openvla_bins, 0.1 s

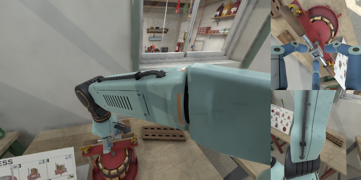R -111 212 407, 1 82 57, -77 37 -52, 44, tips 0 -30 133, 26 15 132, -26 15 133. Base. Camera 693, 0 -86 -50

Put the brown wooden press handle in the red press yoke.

128 121 124 128 128 128 80 128 128 128 128 128 128 128 128 128 128 128 128
